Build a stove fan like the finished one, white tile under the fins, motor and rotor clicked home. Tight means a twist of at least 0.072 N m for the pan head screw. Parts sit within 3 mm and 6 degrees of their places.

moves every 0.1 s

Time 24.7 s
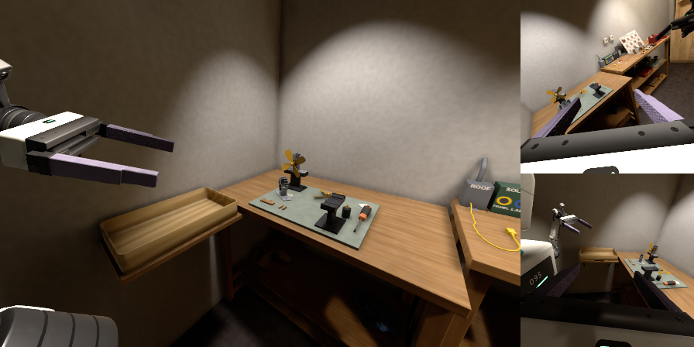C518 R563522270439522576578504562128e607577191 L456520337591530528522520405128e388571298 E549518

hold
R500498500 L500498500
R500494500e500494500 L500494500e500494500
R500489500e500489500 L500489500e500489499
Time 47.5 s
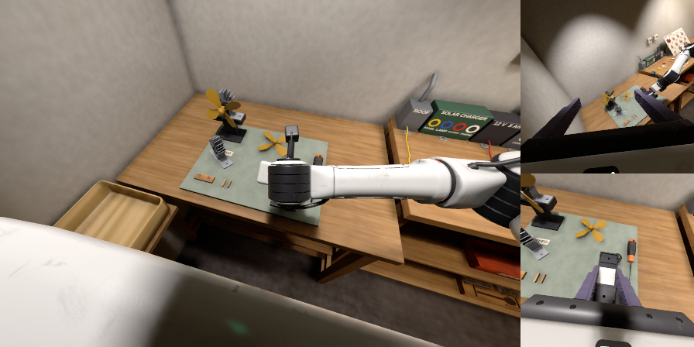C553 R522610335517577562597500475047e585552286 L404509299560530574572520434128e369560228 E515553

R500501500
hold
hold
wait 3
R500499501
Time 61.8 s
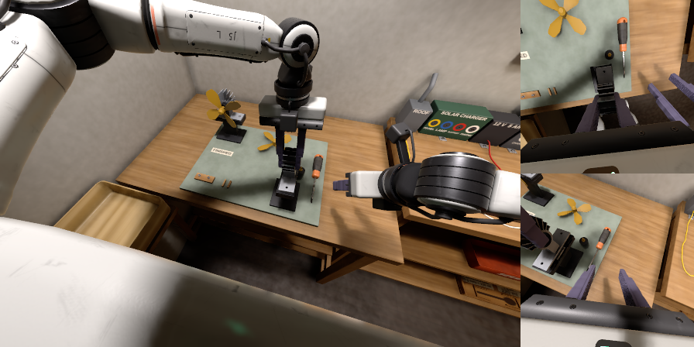C553 R558605322501585553600500499056e625542252 L519596331508599488596489473032e441517321 E515553

L500502500
L499504500
L499503499
L499501497
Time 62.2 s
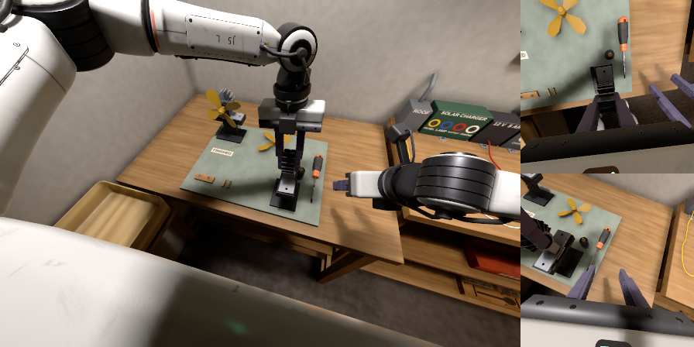C553 R558605322501585553600500499056e625542252 L519597331508599488596489474032e441517322 E515553

L500500498498500501500
L500501501496500501500
L500501501496500501500
L498500501499500502500
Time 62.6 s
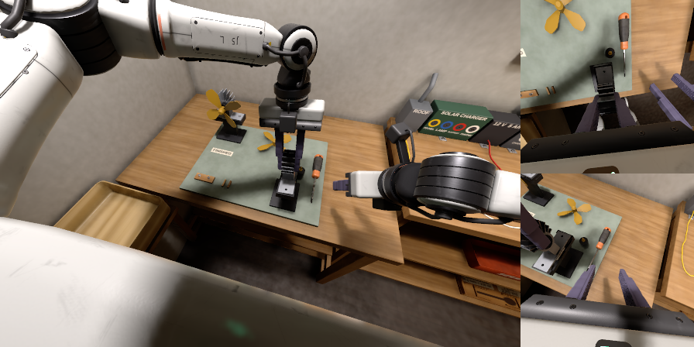C553 R558605321501585553600500499056e625542252 L518598331507598483596489474032e442519322 E515553

L500500500502500505500
L502501500503500507500
L504501500502500507500
L503501500502500505500
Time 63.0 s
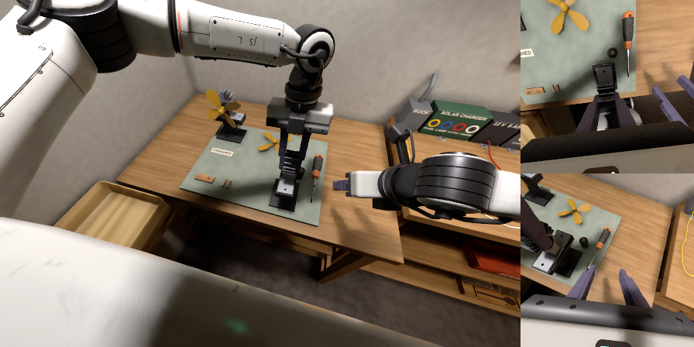C553 R558605322501585553600500499056e625542252 L519598331499599486597498474032e449518321 E515553

L502500499501500503500
hold
L500500500
hold
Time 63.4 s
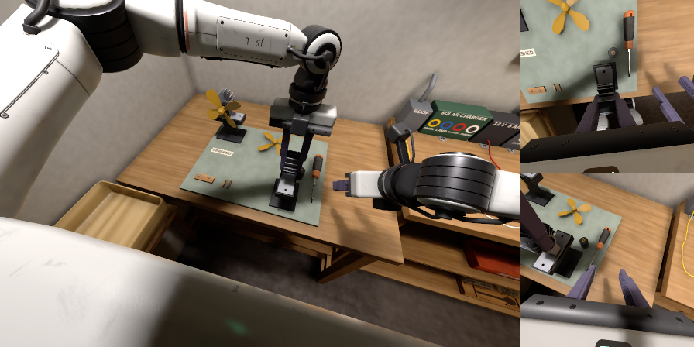C553 R558605322501584553600500499056e625542252 L520598331496599487597501474032e451517321 E515553

hold
hold
L500500500500500500520
hold
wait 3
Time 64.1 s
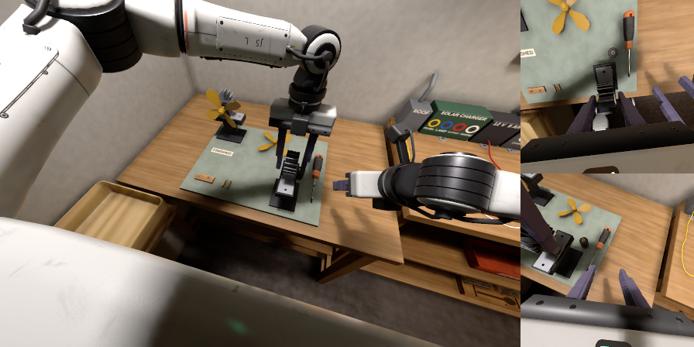C553 R558605322501584553600500499056e625542252 L520598331496599487597501474052e451517321 E515553

hold
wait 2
L500495501
L500489501
L501482502
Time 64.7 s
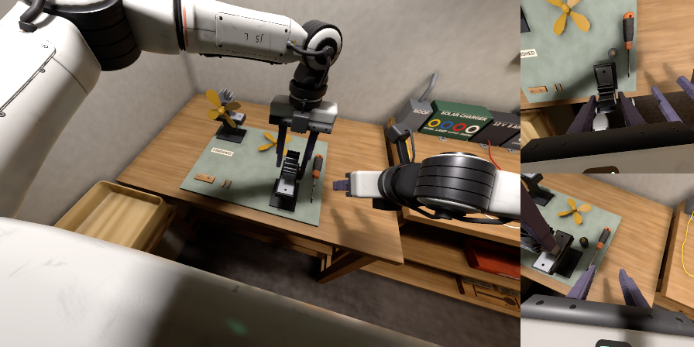C553 R558605322501585553600500499056e625542252 L520596331496599487597501474052e451516321 E515553

L501477502
L501475502
L500477502
L500484502
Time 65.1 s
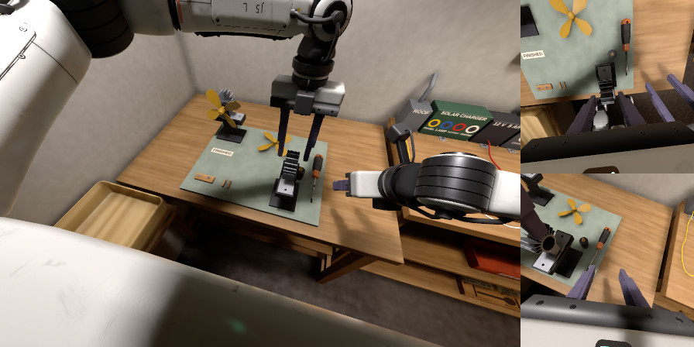C553 R558605322501584553600500499056e625542252 L520586332496599487597501474052e451512319 E515553

L501491501
hold
L500499500
hold
hold
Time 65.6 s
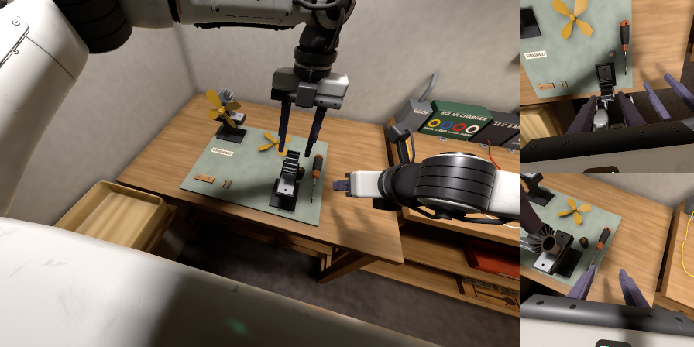C553 R558605322501584553600500499056e625542252 L520583332496599487597501474052e451511319 E515553

L492497502501502499472
L482494504503505497500e475491499
L471494507505508494500
L464496509507510492500
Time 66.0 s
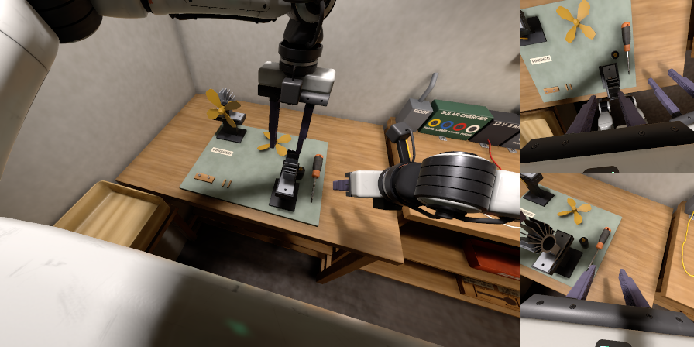C553 R558605322501584553600500499056e625542252 L513581334500600492594498467043e441508319 E515553

L461498509508512491500
L460500509508513491500
L460503509508514491500
L460505510508514491500
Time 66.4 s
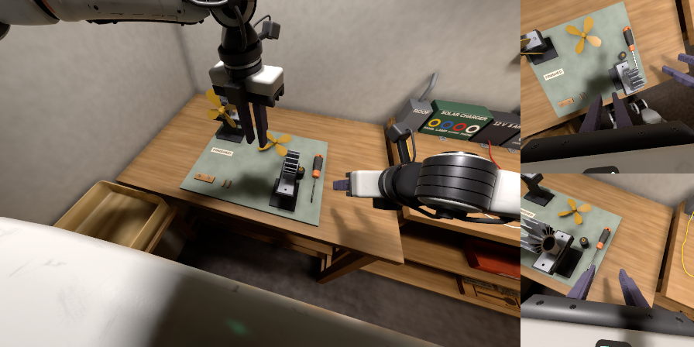C553 R558604322501584554600500499056e625542252 L495581338514599503585490449024e414510315 E515553

L460508509508513492500
L460510509508513492500
L461513509509513491500e449523469
L462515509509513491500e453523465
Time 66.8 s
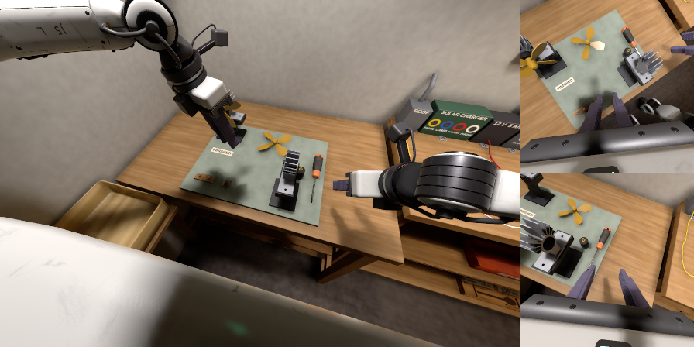C553 R558605322501584554600500499056e625542252 L478586342528595512571487431024e390520303 E515553

L464518507508513491500e460524464
L465521507508513491500
L468524507509513491500
L471527506509513491500
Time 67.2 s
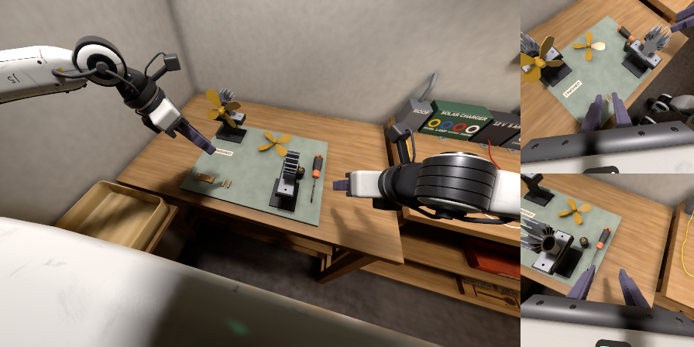C553 R558605322501584553600500499056e625542252 L463595345544588517555488417024e375531287 E515553

L475531506509514491500
L478534505509514491500
L484538503509514491500
L488540502509513491500
